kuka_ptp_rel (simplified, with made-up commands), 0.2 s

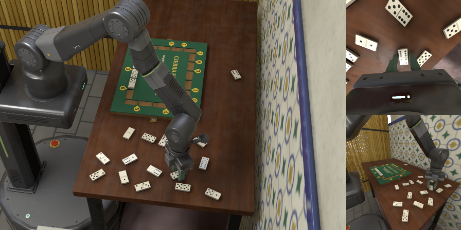R joints 19 62 76 0 42 -54, 572 -243 18, 0 0 -100, 58 -82 0, 32. Torso joints 480. Base. Camera 659 -1175 1373, -8 66 -75, 99 13 1

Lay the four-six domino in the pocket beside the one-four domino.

GRIP(15.1)
